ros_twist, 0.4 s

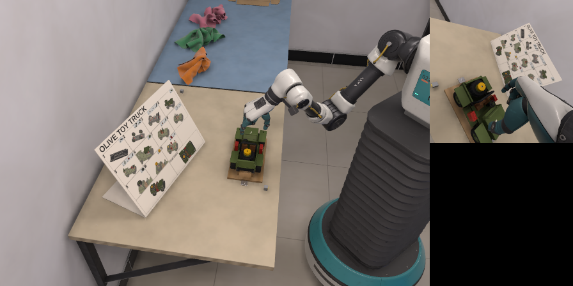R 504 -343 942, -5 -13 -99, 95 -32 -1, 51, tips 15 2 124, 15 92 125, 7 44 74, -10 41 66, -21 39 60. Base. Camera 1193 431 1877, -40 -59 -70, -83 56 -1

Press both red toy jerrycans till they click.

twist: {linear: {x: 0.015, y: -0.015, z: 0.001}, angular: {x: 0.19, y: -0.09, z: -0.67}}
gripper: {position: 0.051}
thumb: {thumb_x: 0.000, thumb_y: 0.000, thumb_z: 0.000}
index: {index_x: 0.000, index_y: 0.000, index_z: 0.000}
middle: {middle_x: 0.000, middle_y: 0.000, middle_z: 0.000}
ring: {ring_x: 0.000, ring_y: 0.000, ring_z: 0.000}
little: {little_x: 0.000, little_y: 0.000, little_z: 0.000}
cmd_vel: {linear: {x: 0.000, y: 0.000}, angular: {z: 0.000}}
